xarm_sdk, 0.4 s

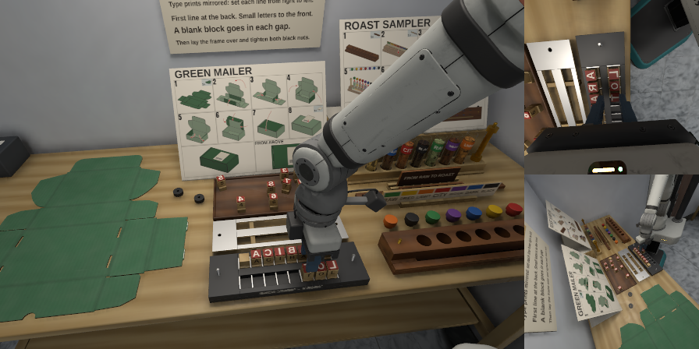R 410 1 70, 1 0 -100, -84 54 -1, 27. Base. Camera 226 261 521, 60 -49 -63, -64 -77 -1
arm.set_servo_cartesian([410.0, 1.0, 70.1, -179.5, 0.1, -122.6])
arm.set_gripper_position(207)
base.move(0.0, 0.0, 0.0)

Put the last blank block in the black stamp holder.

arm.set_servo_cartesian([466.0, -67.6, 75.2, -179.9, 0.0, -114.2])
base.move(-0.2, 0.0, 0.0)
